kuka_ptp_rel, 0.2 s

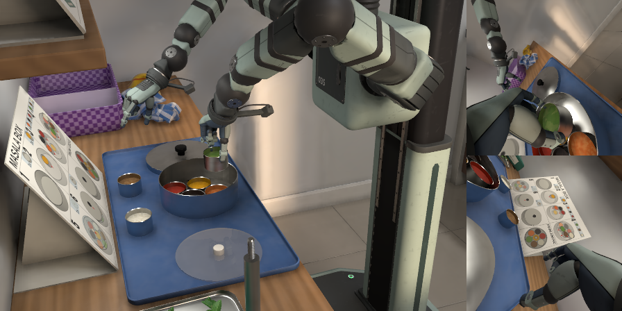R joints 140 51 11 113 0 12 -78, 550 -284 110, 33 -5 -94, 81 52 26, 48, tips 12 -2 104, 13 80 106, 5 37 62, -8 34 55. L joints 128 22 49 121 16 -5 -76, 406 -10 119, 10 2 -99, -12 99 0, 35, tips 13 -6 105, 13 -70 105, 5 -37 53, -8 -36 47. Torso joints 642. Base. Camera 690 1056 655, -26 -86 -44, -95 31 -4

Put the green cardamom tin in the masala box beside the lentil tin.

R: GRIP(47.3)
L: PTP_REL {A1 -0.99, A2 -1.09, A3 0.06, A4 0.21, A5 -0.31, A6 1.62, A7 0.32}
L: GRIP(19.2)
